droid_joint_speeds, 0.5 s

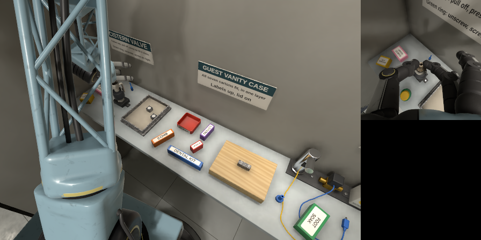R joints -13 32 35 125 41 -30 46, 616 462 199, 62 41 -66, 55 -84 0, 6, tips 0 -15 175, 30 94 176, 0 14 177, -30 95 176. Torso joints 552. Camera 102 -169 745, 55 29 -78, 41 -91 -5

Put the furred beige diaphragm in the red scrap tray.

[-0.06, -0.15, -0.10, 0.14, 0.40, -0.19, 0.06, 1.00, 0.000, -0.017, 0.009, 0.000, 0.000, 0.000, 0.000, 0.025, 0.017, 0.000, 0.000, 0.000, 0.000]
